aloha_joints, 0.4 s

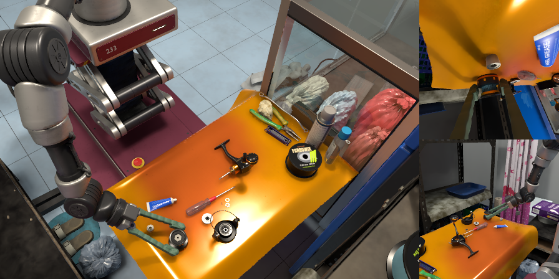R joints 43 85 9 78 87 48 19, 634 -191 29, 66 51 -55, -62 79 0, 51. Torso joints 27. Camera 898 -342 909, -42 40 -82, 64 77 4
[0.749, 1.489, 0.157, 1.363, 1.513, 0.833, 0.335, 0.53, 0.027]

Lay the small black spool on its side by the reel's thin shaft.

[0.751, 1.414, 0.160, 1.433, 1.510, 0.825, 0.336, 0.43, 0.027]
